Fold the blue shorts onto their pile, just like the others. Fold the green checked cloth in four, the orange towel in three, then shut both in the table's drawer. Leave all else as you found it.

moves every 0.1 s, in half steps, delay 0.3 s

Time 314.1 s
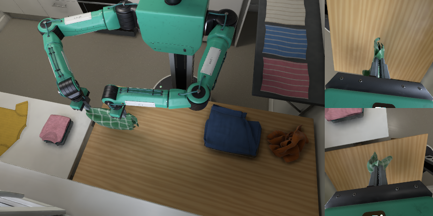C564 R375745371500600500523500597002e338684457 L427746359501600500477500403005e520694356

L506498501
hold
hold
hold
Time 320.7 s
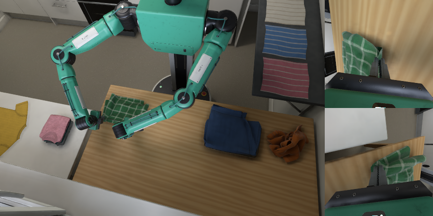C564 R376797378512586549520450584002e349704431 L428798366511587548480550416005e507726371

hold
R501498502
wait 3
R501500502500500500526 L503500500502500499523
R500502500
L502500503
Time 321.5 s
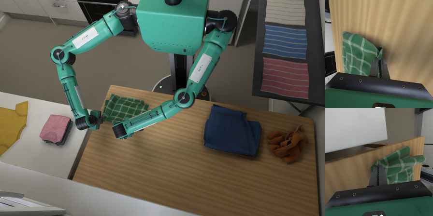C564 R376797379512586549520450584002e349704431 L428798366511587548480550416005e507726371

L502500503
hold
hold
hold
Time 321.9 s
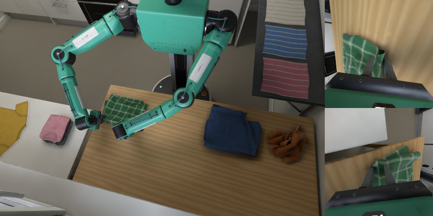C564 R376797378512586549520449584028e349704430 L428798366512586549480550416028e506726371

R502500496 L499492496
R501494492 L499484491
R501484487 L497474485
R499474486498500501500 L498468484
R499464488497500502500 L499460488497502500500
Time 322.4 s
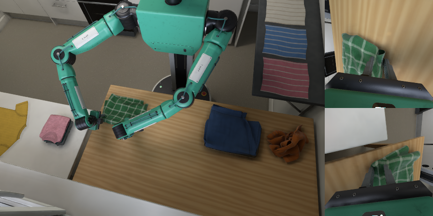C564 R376797378512586549520449584028e349704430 L428798366512586549480550416028e506726372

R501460494496500501500 L502456496
R502458499494500502500 L504452499494500502500
R501456502491500501500 L507454500492500503500
R502456503488500504500 L510456500488500504500
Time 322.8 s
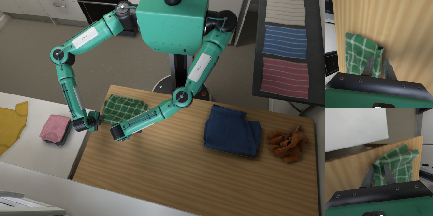C564 R375793375511587548520450584028e349703430 L427793362512587549480550416028e505723371

R500454503485500503500e484472526 L510456503485500503500e526472474
R498454504484500504500 L510456503484500504500
R499456506482500503500 L511456502484500504500
R499460506484500504500 L511462502484500504500
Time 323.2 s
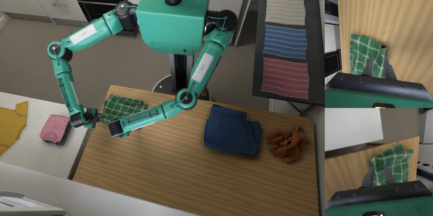C564 R375784375510590543521456587028e346698434 L428783362511590543479545413028e510719366

R500464503484500504500 L511468502484500504500
R500472503488500504500 L510476503488500504500
R501480504491500501500 L508482501491500501500
L506490501496500501500
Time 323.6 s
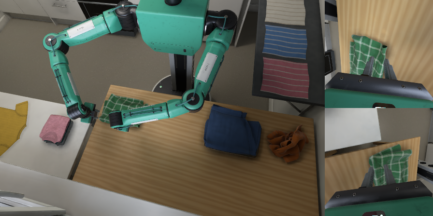C564 R374775376507595531522468592028e342693442 L430775362508595532478533408028e517713360

hold
R503498500
hold
hold
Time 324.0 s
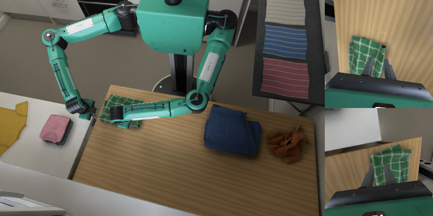C564 R374771376506597525522475594028e340692447 L431771362507597525477526406028e520711358

hold
R504492502498500501500 L517490500498496501540
R508486501497500502500 L533484498497492502540
R514478502494500502500 L554474496494486502540
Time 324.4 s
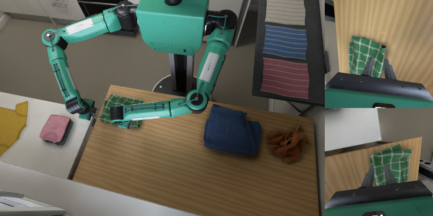C564 R374771376506597525522474594028e340692446 L431771362507597525477526406028e520711358

R517472503491500501500 L568468495491482501540
R516468506491500501500 L579464493491478501531e582480473
R516468506490500503500 L583462492491476501500
R518468504490500503500 L586462493491474501500
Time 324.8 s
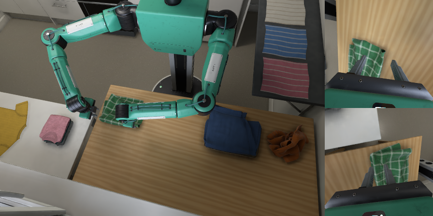C564 R376769376505597522522478595028e340691447 L439767361504597522484523404080e527710355

R520470503492500503500 L587464494491474501500
R520470503492500503500 L589466493492472499500
R520472503491500501500 L590470492492472499500
R518474504493500500500 L590476492494470499500e589482500
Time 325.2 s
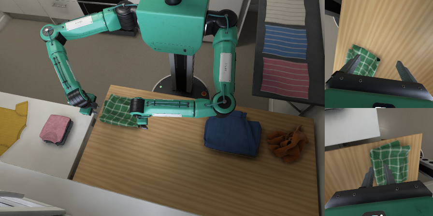C564 R379762377504599515523485596028e339689451 L456760359499599515501515401100e546706350

R521476505494500502500 L592480491494468499500
R521478505e502490496 L592486491496466498500
R521482505496500501500e502490496 L590490492496466498500
R521484505496500501500 L587492491496466498500
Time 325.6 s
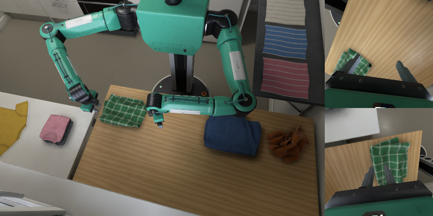C564 R382757377502600509523490597028e338688453 L474754358497600509523510403100e566703350

R519486506 L585494491498466497500
R518486504498500501500 L580492492499466498500
R520488503496500501500 L579494493499466498500
R520488503 L576494492498464497500
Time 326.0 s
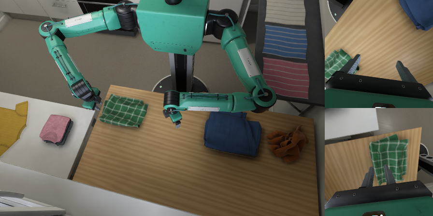C564 R386754378501600506523494597028e338686454 L492752356497600505546506411100e585700353

R519488506 L576496492498464497500
R516490506498500501500 L573496492499466498500
R518490504496500501500 L571496493499466498500
R518490504 L570494491499466498500
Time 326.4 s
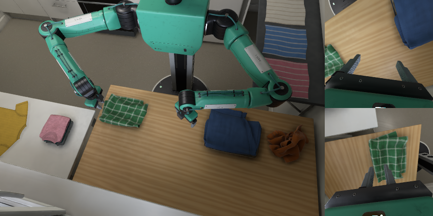C564 R390751378501600504523496597028e338685453 L508751354497600503567504426100e601699359

R516490506 L571496493499466498500
R515490504498500501500 L571496493499464498500
R517492503 L569496493499464498500e554486540
R518492504498500501500e501494492 L569496493499466498500
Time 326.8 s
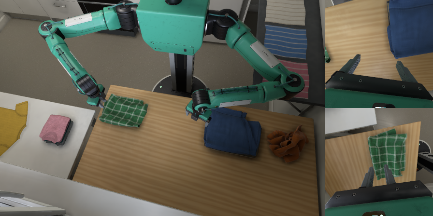C564 R393750379501600502523498597028e338685453 L523750352498600502584503445100e614698367

R518492504 L569496493499466498500
R517490503 L571496493499464498500
R516492506497500500500 L571498493500464497500
R516492506 L573498492500466497500
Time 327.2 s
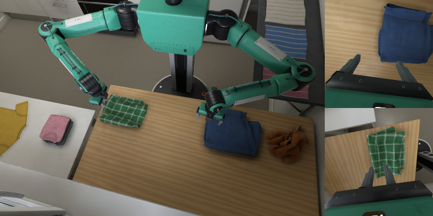C564 R397748380500600501523499597028e339685452 L538750350498600501595502468100e626696376

R516492506 L574498493500466500500
R517492503 L576498492500466500500
R518492504 L577500491500464500500
R518492504 L579500493500464500500
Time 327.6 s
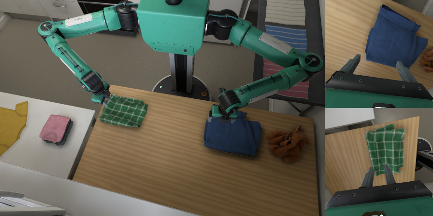C564 R400747380500600500523500597028e339684451 L553750348500600500600500493100e636694386

R518492504 L580500494500466500500
R518492504 L581500493499466498500
R518492504 L581500493499466498500
R517492503 L581502493500464500500
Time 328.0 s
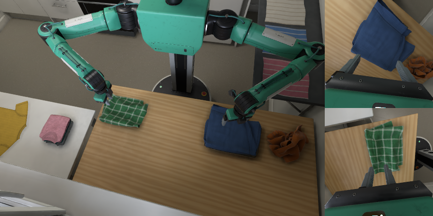C564 R404745381500600500523500597028e340683449 L569750346499600500598501519100e644692399

R517492503 L581502493500464500500
R518494504 L583504492500466500500
R518494504 L584504494500466500500
R518494504 L584504494500464500500
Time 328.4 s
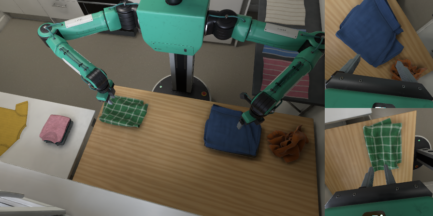C564 R407744381500600500523500597028e341683446 L586751345499600500590500544100e650690411

R518492504 L584506494499464498500
R518494504 L584506494499466498500
R517494503 L587506494500466500500
R517494503 L586506493500466500500
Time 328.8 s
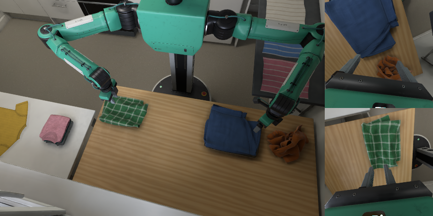C564 R411743381500600500523500597028e342682443 L604752343499600500576500565100e653688420

R517494503e509492481 L584506494500466500500
R517494503e507490483 L577506494500468500500e502502513
R515494504 L568506495499472498500
R511496505 L551504495499480498500
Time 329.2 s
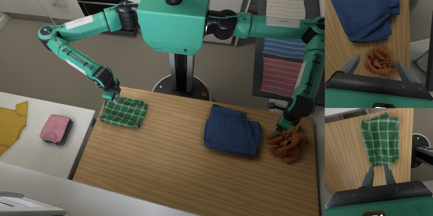C564 R415742382500600500523500597028e343682440 L622754341499600500558500582100e655685427

R507496503 L536500499502486499500
L516498501500492500500
L504496502
L500496503499500498500
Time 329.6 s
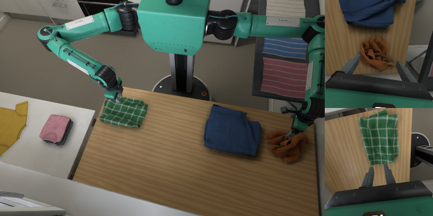C564 R418741382500600500523500597028e344680438 L636755340499600500542500591100e656685430

hold
hold
hold
L497498502
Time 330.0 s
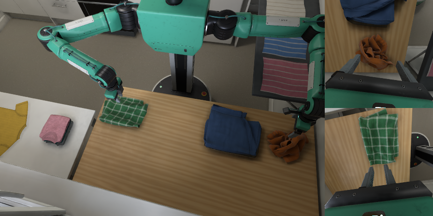C564 R418741382500600500523500597028e344680438 L637755340500600500540500592100e656685430

R497500502 L494498502
L494496502
hold
R498498504
hold
L498498504500502500460
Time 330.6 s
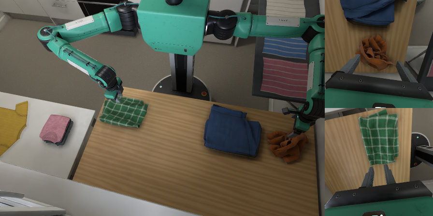C564 R418741382500600500523500597028e344680438 L637755340500600500540500592100e656685430

L495502504500508500460
L494506505500516500465
L489510505500524500500
L487512507500530500500
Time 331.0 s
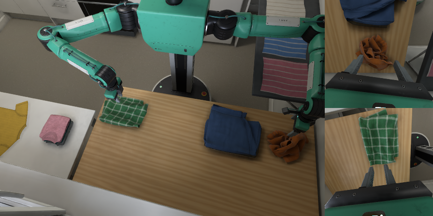C564 R418741382500600500523500597028e344680438 L636755340500600500541500591074e656685430

L486516505500532500500
L486520505500534500500
L487522507500536500500
L487522507500536500500
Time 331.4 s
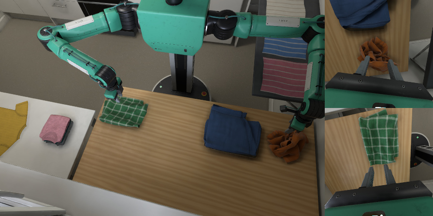C564 R418741382500600500523500597028e344680438 L634758341500600500557500582050e656685429

L489522505497536500500
L488524504497536500500
L489526505500534500500
L489528505500534500500
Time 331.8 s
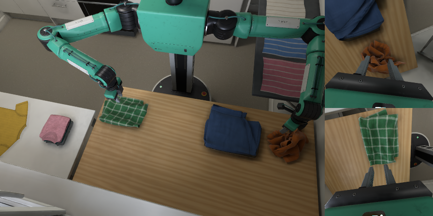C564 R418741382500600500523500597028e344680438 L632763341500600500576500565050e655686428

L489528505500536500500
L489528505500536500500
L491526504500534500500
L491526504500534500500
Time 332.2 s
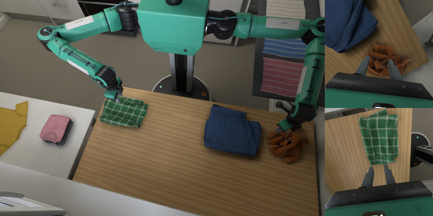C564 R418741382500600500523500597028e344680438 L630769342500600500590500544050e655686427

L491526504500536500500
L492530503499534498500
L492540503499530498500
L494546502500522500500
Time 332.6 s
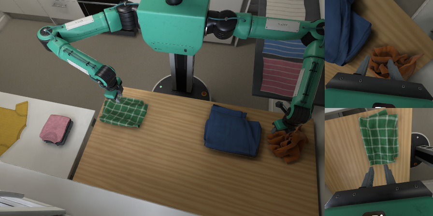C564 R418741382500600500523500597028e344680438 L628775342500600500598500519050e655687425

L497546502500512500500
L500540503
L500530503
L497518502
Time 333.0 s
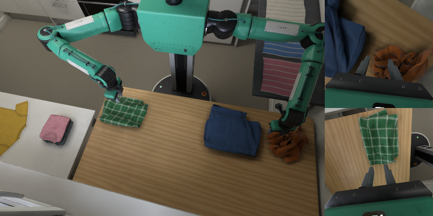C564 R418741382500600500523500597028e344680438 L627784342500600500600500500050e654689422

hold
hold
hold
hold
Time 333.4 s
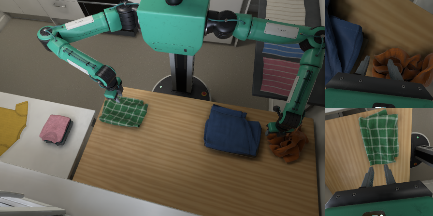C564 R418741382500600500523500597028e344680438 L627791342500600500600500499050e653690420

L501510502498502501500
L501522502498504501500
L502530503500504500500
L502530503500504500500
L501530504500506500500
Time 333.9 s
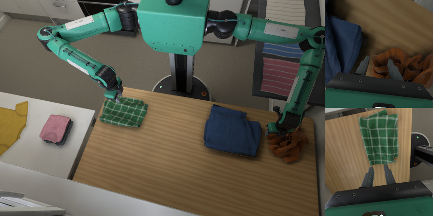C564 R418741382500600500523500597028e344680438 L627792342500600500600500498050e653691419

L501526502
L501514502499502498500
L500504503
hold
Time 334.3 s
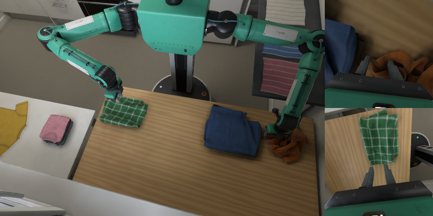C564 R418741382500600500523500597028e344680438 L627799343500600500600500495050e652693417

hold
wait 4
L500502503
hold
hold
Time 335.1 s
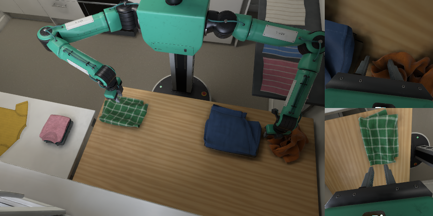C564 R418741382500600500523500597028e344680438 L628800343500600499600499494050e652693416

L500502503501500502500
L500504503
hold
L500502503
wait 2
L500502503500500500460
L500502503500500500460
L497502502501500502490
